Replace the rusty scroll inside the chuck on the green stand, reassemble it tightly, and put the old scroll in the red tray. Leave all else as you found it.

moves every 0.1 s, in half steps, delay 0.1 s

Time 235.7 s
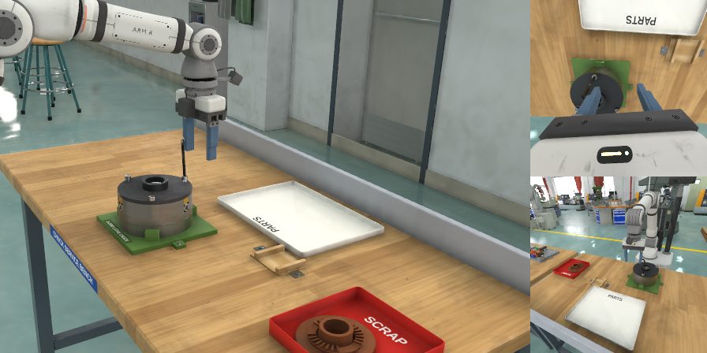C520 R465599552499600501569501428066e388528501

R465500542500480500500
R485500559498480501500
R513500563498480501500
R536502559500482500500
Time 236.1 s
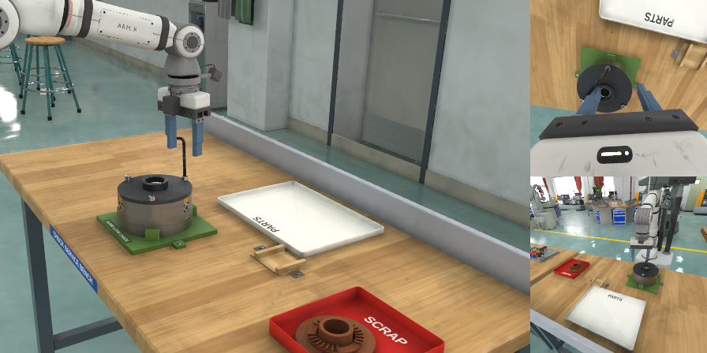C520 R457599558500600500579500438066e384527502

R553502539501482502500
R559502515501480502500
R553500485502480499500
R536500463502480499500
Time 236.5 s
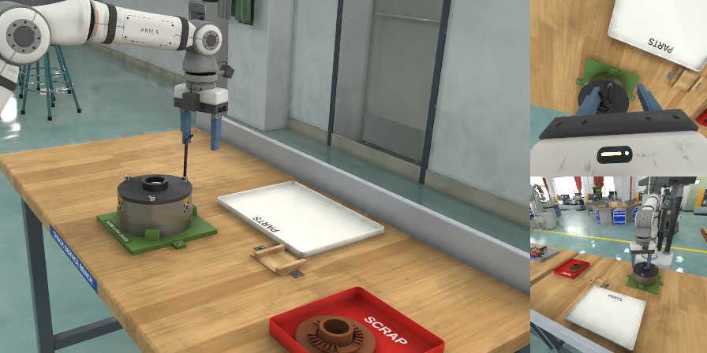C520 R467599567499600500587501450066e394534510

R512498447500480500500
R489500445500480500500
R466500458499482498500
R451498477499482498500
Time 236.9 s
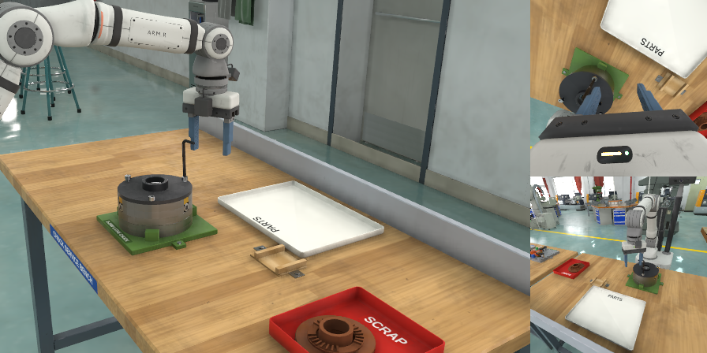C520 R471599558499600500593501463066e394532506

R448500508500480500500
R455500534500480500500
R474500555500480500500
R494500566500480500500
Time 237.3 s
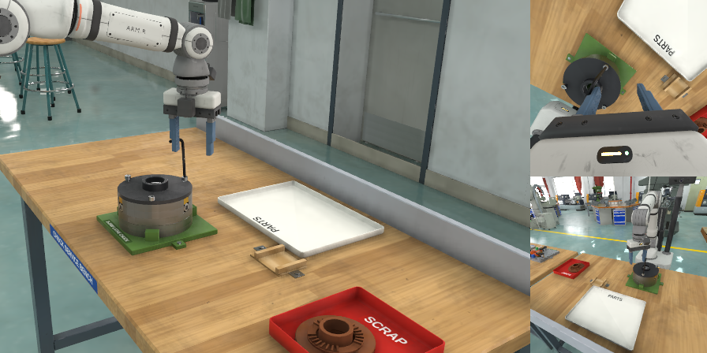C520 R461599558500600500597500477066e387528503

R521500564500480500500
R540500552500482500500
R551502525501482502500
R553502496501480502500
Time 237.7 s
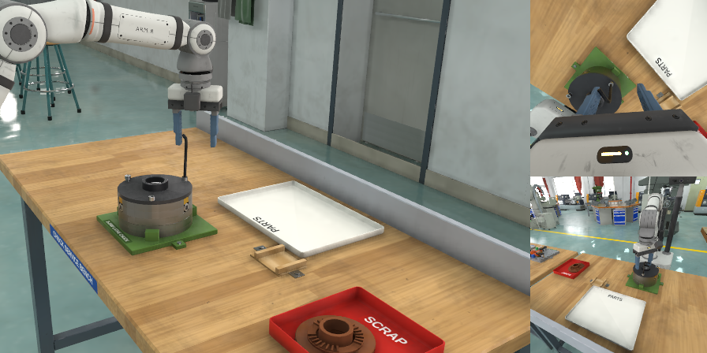C520 R464599570500600500600500491066e392533511

R542500469500480500500
R526500451500480500500
R498498446502480499500
R476500449502480499500
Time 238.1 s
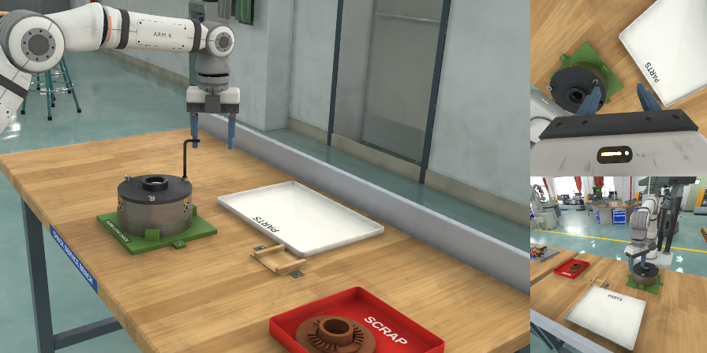C520 R472600566499600500600501505066e398536511

R457498472499480498500
R446500496499482498500
R447500528500482500500
R457498548500480500500
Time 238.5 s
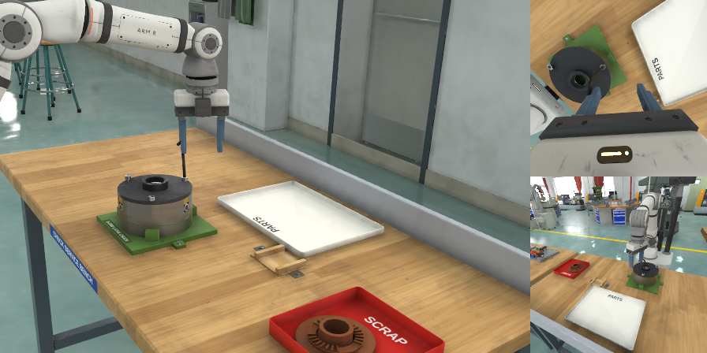C520 R465600560500600500598500519066e390530505

R480500565498480501500
R501500568498480501500
R526502554501480502500
R543502531501480502500
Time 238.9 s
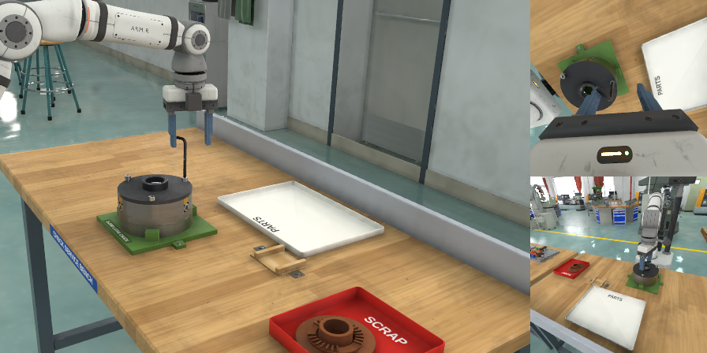C520 R460599572500600500594500533066e390532511

R551500503500482500500
R548500479500482500500
R533498455502480499500
R514500446502480499500
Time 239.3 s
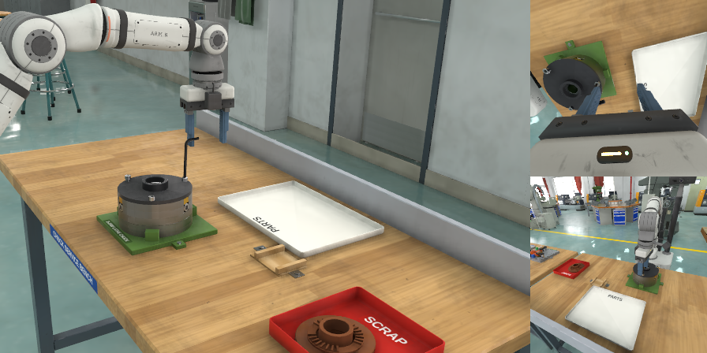C520 R469600574499600500589501546066e398537515

R485500449500480500500
R463500464500480500500
R445498489500480500500
R440498513500480500500
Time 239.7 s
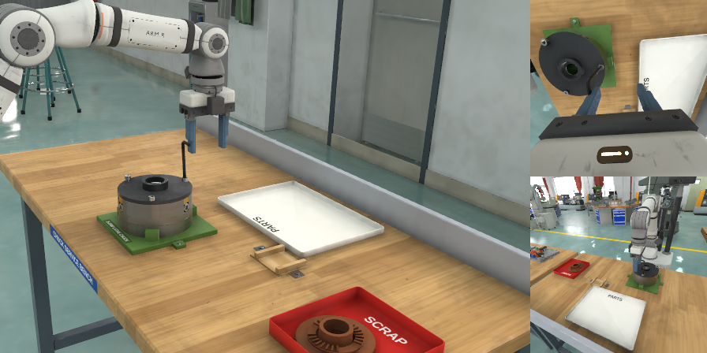C520 R468600564500600501581500559066e394533508

R446500539500480500500
R461500556500482500500
R481500557500484500500
R497500540500494500500
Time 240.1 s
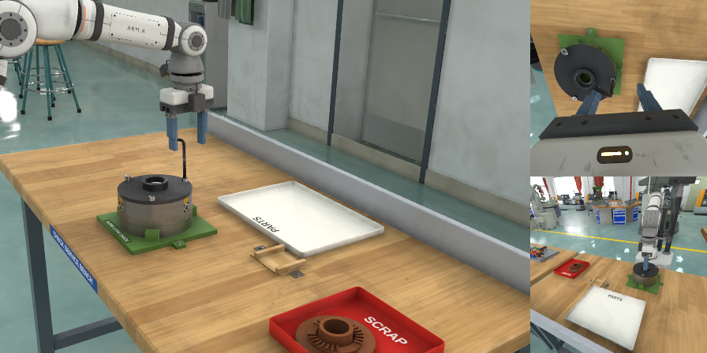C520 R457600570500600501572500570066e388530509

R498500489500532500500
R492498446500564500460
R491496447500554500460
R496500477500522500460
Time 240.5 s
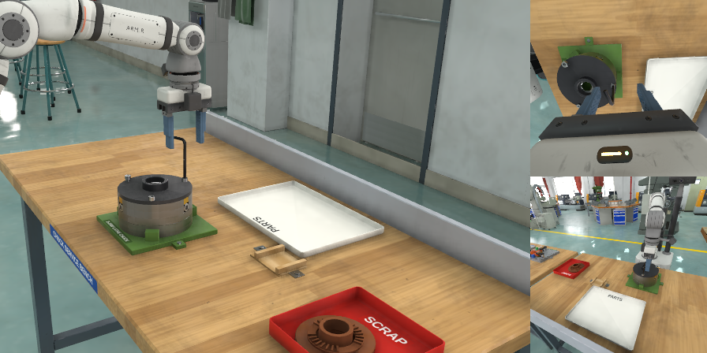C520 R456600570500600500584500555066e387530508

R500504500500504500460
R500498500500500500460
R500498500500500500460
R500500500500498500464
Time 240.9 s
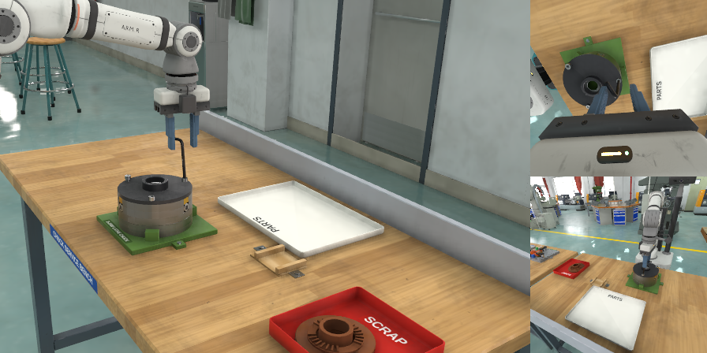C520 R455600567500600500589500546036e386528506

R500500500
R500498500500500500500
hold
hold
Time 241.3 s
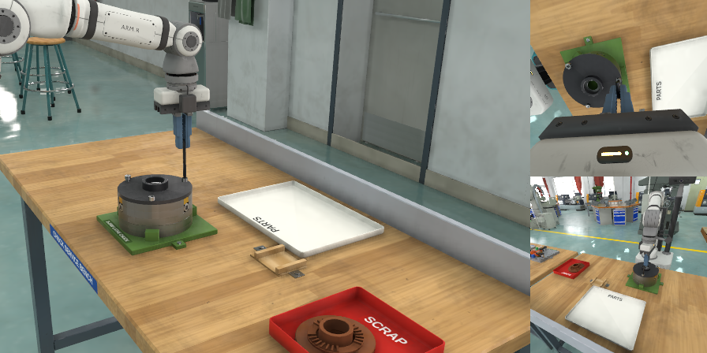C520 R455600567500600500589500546006e386529506

hold
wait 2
R503500500500536500500
R507500502500572500500
R508500501500588500500
